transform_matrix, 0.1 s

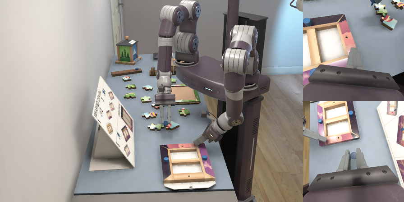R 336 -13 896, 36 51 -79, 82 -58 0, 20. L 284 143 837, 36 -60 -71, -86 -50 -1, 0. Base. Camera 1219 1126 1692, -52 -74 -43, -81 59 -3
right matrix: 0.451 0.818 0.358 0.336 0.643 -0.576 0.505 -0.013 0.619 0.002 -0.785 0.896; gripper: 0.020
left matrix: 0.354 -0.865 0.356 0.284 -0.621 -0.502 -0.602 0.143 0.700 -0.008 -0.714 0.837; gripper: 0.000
base: 0.000 0.000 0.000

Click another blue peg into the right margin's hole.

right matrix: 0.385 0.873 0.299 0.335 0.680 -0.487 0.548 0.041 0.625 -0.008 -0.781 0.886; gripper: 0.000
left matrix: 0.358 -0.865 0.350 0.284 -0.628 -0.501 -0.595 0.143 0.691 -0.007 -0.723 0.832
